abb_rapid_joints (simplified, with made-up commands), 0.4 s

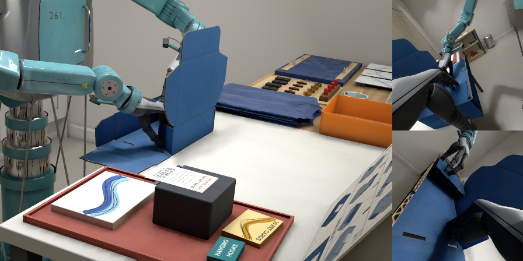R joints 48 42 -66 98 59 -29 -17, 508 -97 819, 27 17 -95, 44 85 28, 0, tips 16 42 124, 20 54 126, 3 53 124. L joints 57 49 -68 106 92 -48 -31, 422 102 872, -9 -20 -98, -27 95 -17, 90, tips 15 6 124, 22 -100 126, 4 -99 125. Torso joints 302. Base. Camera 1071 -1217 1281, -37 87 -32, 90 42 9
T_ROB_R: MoveAbsJ [48.3,42.3,-66.4,98.3,58.9,-29.3,-16.9], v10, fine, tool0;
T_ROB_R: g_MoveTo 0.0;
T_ROB_R: Set_thumb [16.2,42.0,123.7];
T_ROB_R: Set_index [19.6,54.0,126.1];
T_ROB_R: Set_middle [3.4,53.1,124.4];
T_ROB_L: MoveAbsJ [57.2,48.7,-68.4,105.9,92.5,-48.3,-31.4], v10, fine, tool0;
T_ROB_L: g_MoveTo 89.7;
T_ROB_L: Set_thumb [14.6,5.6,124.4];
T_ROB_L: Set_index [21.7,-99.7,125.6];
T_ROB_L: Set_middle [4.1,-98.5,125.1];
Set_torso [302.1];
Set_base [0.0,0.0,0.0];

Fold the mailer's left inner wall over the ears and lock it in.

T_ROB_R: MoveAbsJ [47.8,41.4,-68.0,94.9,61.6,-25.9,-21.0], v40, fine, tool0;
T_ROB_R: Set_thumb [18.5,66.6,112.8];
T_ROB_R: Set_index [19.7,34.2,117.6];
T_ROB_R: Set_middle [4.1,47.1,121.3];
T_ROB_L: MoveAbsJ [56.9,47.8,-68.0,105.0,92.3,-47.4,-35.8], v20, fine, tool0;
T_ROB_L: g_MoveTo 81.0;
T_ROB_L: Set_thumb [14.7,-0.4,124.4];
T_ROB_L: Set_index [20.6,-94.7,125.6];
T_ROB_L: Set_middle [4.1,-91.4,125.2];
Set_torso [301.1];
Set_base [-0.1,0.1,0.0];
